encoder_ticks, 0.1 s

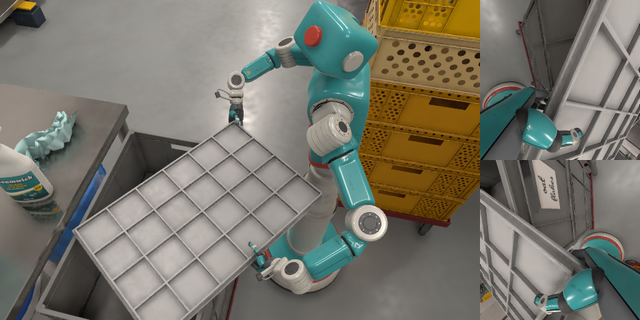R joints 59 41 -77 82 -59 59 -102, 318 -23 835, -40 92 0, 19 9 -98, 43, tips 10 1 81, 14 55 83, 2 54 82, -9 52 80, -19 53 72. L joints 129 138 -132 87 124 -63 71, 187 376 834, 77 -64 0, -14 -16 98, 38, tips 11 -7 82, 14 -56 82, 5 -54 83, -8 -54 80, -19 -54 73. Torso joints 326. Camera 124 764 1772, 13 -58 -81, -97 -22 0
2714,2514,1170,2982,1379,2719,883,43,10,1,81,14,55,83,2,54,82,-9,52,80,-19,53,72,3517,3622,547,3034,3453,1331,2859,38,11,-7,82,14,-56,82,5,-54,83,-8,-54,80,-19,-54,73,326

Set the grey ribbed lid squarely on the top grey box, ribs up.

2690,2575,1177,3049,1373,2654,924,37,10,7,81,14,55,83,2,54,82,-9,54,80,-19,55,72,3527,3609,552,2987,3465,1303,2837,36,10,-8,82,14,-55,83,4,-53,83,-8,-54,80,-19,-55,72,326
